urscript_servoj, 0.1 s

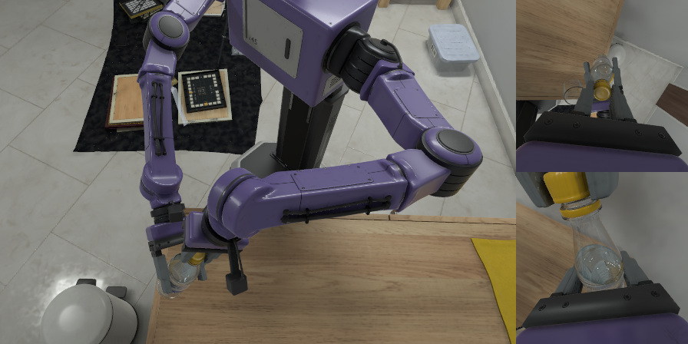R joints 92 -18 60 40 -2 -12 94, 639 283 150, 42 82 -38, 88 -27 40, 65. L joints 116 61 76 93 78 87 58, 594 290 253, 35 -23 -91, 71 -57 42, 30. Torso joints 760. Camera 640 480 860, -35 -34 -87, -73 69 2
servoj([1.5989, -0.3140, 1.0555, 0.6948, -0.0376, -0.2028, 1.6440]) # right
rq_move(80) # right
servoj([2.0200, 1.0581, 1.3214, 1.6196, 1.3627, 1.5149, 1.0153]) # left
rq_move(172) # left
set_torso([0.760])

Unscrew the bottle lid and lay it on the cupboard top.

servoj([1.6005, -0.3050, 1.0630, 0.7119, -0.0446, -0.1892, 1.6289]) # right
rq_move(95) # right
servoj([2.0087, 1.0644, 1.3408, 1.6326, 1.3389, 1.5226, 1.6840]) # left
rq_move(188) # left
